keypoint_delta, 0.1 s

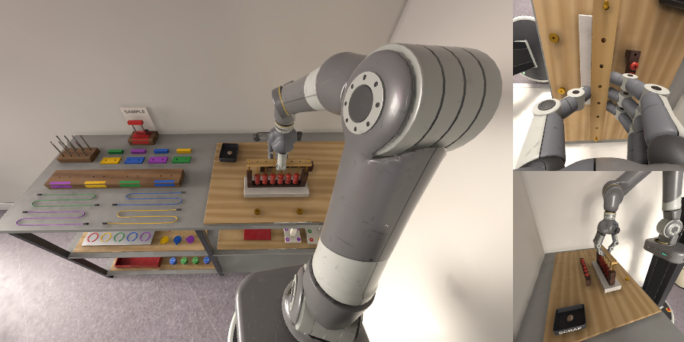R 89 576 547, 0 100 7, -2 -7 100, 24, tips 0 -23 175, 30 24 177, 0 24 177, -30 24 178. Base. Camera 773, 0 76 65, 100 0 0

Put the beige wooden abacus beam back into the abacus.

R500506500500498515500500486t500525489i500485495m500486495r500485495 B500500500
